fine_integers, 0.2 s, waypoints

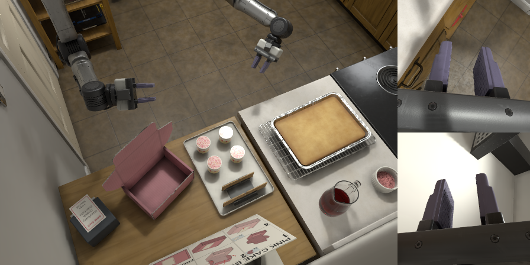R 510 -65 378, 38 92 5, -73 27 62, 30. L 421 408 150, 30 -64 -70, -90 -43 0, 30. Base. Camera 1126 -188 1242, -43 20 -88, 42 91 0
51042,-6481,37808,-4282,16606,14371,3033,42147,40821,15040,21772,-13718,9049,2953,0,0,0

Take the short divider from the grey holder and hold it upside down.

51461,-6617,38329,-6869,15223,11937,3033,42142,40853,15062,21773,-13720,9044,2953,-1,-2,0
